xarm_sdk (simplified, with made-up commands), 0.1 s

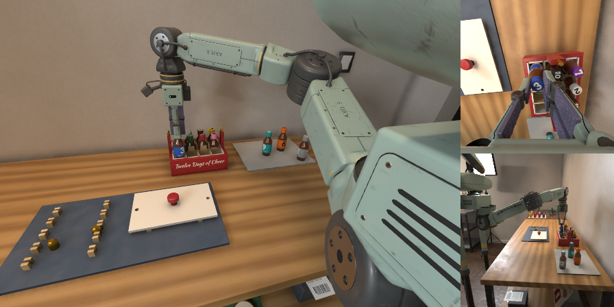R 756 217 146, 2 0 -100, 100 -9 2, 20. Base. Camera 131 222 418, 83 -24 -50, -26 -97 3
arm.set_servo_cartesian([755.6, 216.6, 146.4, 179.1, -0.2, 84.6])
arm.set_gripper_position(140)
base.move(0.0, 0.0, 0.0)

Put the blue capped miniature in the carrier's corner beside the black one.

arm.set_servo_cartesian([755.6, 216.6, 127.4, 179.1, -0.2, 84.6])
arm.set_gripper_position(73)
base.move(-0.1, 0.0, 0.0)
